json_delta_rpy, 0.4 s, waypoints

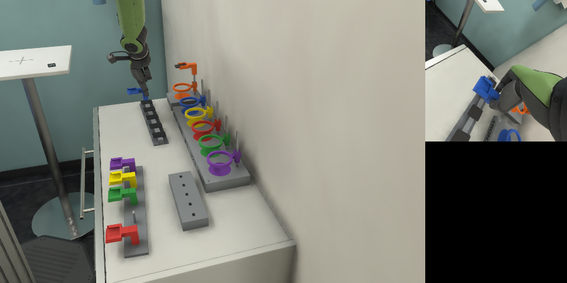R 334 -444 105, 2 -23 -97, 83 54 -11, 6, tips 16 32 124, 16 60 125, 7 45 63, -10 42 56. Base. Camera -669 -913 602, 82 19 -54, 23 -97 0

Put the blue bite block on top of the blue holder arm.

{"arm": {"position": {"x": 40.5, "y": -131.2, "z": 69.9}, "rotation": {"roll": 9.6, "pitch": -3.0, "yaw": 1.3}, "grip": 0.00, "thumb": {"thumb_x": 1.3, "thumb_y": 11.8, "thumb_z": -3.2}, "index": {"index_x": 1.7, "index_y": -10.9, "index_z": -3.7}, "middle": {"middle_x": 0.0, "middle_y": 0.0, "middle_z": -0.1}, "ring": {"ring_x": 0.0, "ring_y": 0.0, "ring_z": -0.1}}}
